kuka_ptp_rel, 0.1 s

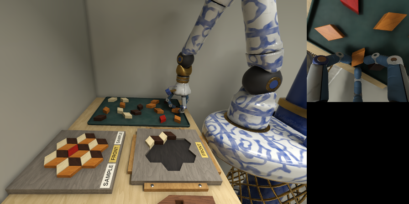R joints -3 17 -40 141 24 28 26, 297 -160 20, -1 0 -100, 13 -99 0, 28, tips 0 -24 132, 19 12 132, -17 10 131. Torso joints 510. Base. Camera 462 467 338, -5 -91 -41, -100 3 5

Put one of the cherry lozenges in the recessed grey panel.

PTP_REL {A1 -2.52, A2 -2.09, A3 -2.11, A4 -0.31, A5 -3.20, A6 1.82, A7 3.28}
GRIP(12.0)
